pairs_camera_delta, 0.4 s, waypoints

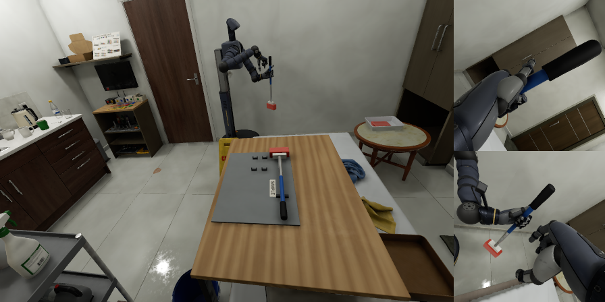R 343 -798 2016, 21 79 57, 66 -55 52, 41, tips 15 8 124, 15 85 125, 7 43 74, -10 40 66, -21 39 60. L 476 -811 2121, 49 13 -86, -81 44 -39, 0, tips 65 -97 78, 22 -39 60, 5 -39 53, -12 -38 48, -28 -38 58. Base. Camera 1583, -14 -85 -51

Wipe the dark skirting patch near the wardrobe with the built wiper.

R: position x=-1 y=+0 z=+0 grip=+1 thumb thumb_x=+0 thumb_y=+0 thumb_z=+0 index index_x=+0 index_y=+0 index_z=+0 middle middle_x=+0 middle_y=+1 middle_z=-1 ring ring_x=+0 ring_y=+1 ring_z=+0 little little_x=+1 little_y=+0 little_z=-1 | L: position x=-1 y=+0 z=+0 rotation rx=+0.2 ry=+0.0 rz=+0.0 thumb thumb_x=+0 thumb_y=+1 thumb_z=+1 index index_x=+0 index_y=-2 index_z=-3 middle middle_x=+0 middle_y=-5 middle_z=+0 ring ring_x=+0 ring_y=-3 ring_z=-2 little little_x=+0 little_y=-2 little_z=-2 | base forward=+5 left=+0 turn_left=-0.1
